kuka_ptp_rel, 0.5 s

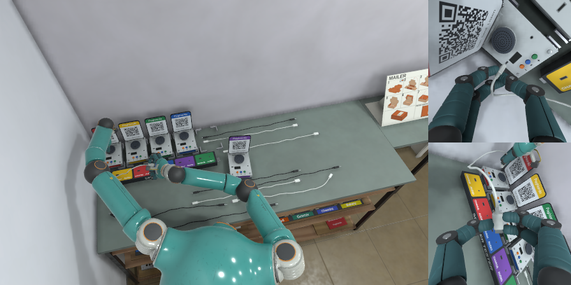R joints 99 -5 -61 75 -147 57 -95, 446 380 189, 45 70 -55, 77 1 64, 12, tips 0 -17 129, 12 12 130, -12 12 130. L joints 106 82 -112 53 -83 68 -129, 536 680 124, 4 39 -92, -53 -77 -35, 0, tips 0 6 144, 12 -8 147, -12 3 143. Torso joints 438. Base. Camera -253 -52 1388, 58 11 -80, 16 -99 -1

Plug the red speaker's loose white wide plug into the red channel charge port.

R: PTP_REL {A1 0.53, A2 -1.45, A3 -0.35, A4 -2.26, A5 -0.38, A6 -0.84, A7 -0.04}
R: GRIP(0.0)
L: PTP_REL {A1 -2.23, A2 1.10, A3 -0.11, A4 0.98, A5 0.27, A6 -2.49, A7 -0.01}
L: GRIP(0.1)
